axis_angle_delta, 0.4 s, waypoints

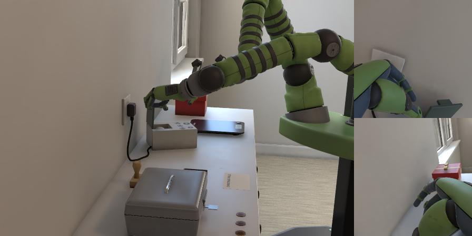R 590 -296 161, 60 -46 -66, -52 -85 12, 66, tips 15 -14 145, 15 100 144, 6 34 81. L 782 -217 161, -26 -72 -64, -92 39 -7, 19, tips 17 -17 147, 15 -68 144, 6 -34 81. Camera 1732 1106 539, -59 -77 -25, -79 61 3

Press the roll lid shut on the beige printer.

right position: -5.0 -1.8 3.3; rotation: -0.10 0.47 -0.88 0.1; gripper: 8.5; thumb: 0.0 -1.4 -0.4; index: 0.0 1.0 0.0; middle: 0.0 0.0 0.0
left position: -3.6 -4.1 -2.2; rotation: 0.39 0.91 0.11 3.4; gripper: 1.9; thumb: -0.2 0.3 -0.1; index: 0.0 0.0 0.0; middle: 0.0 0.0 0.1
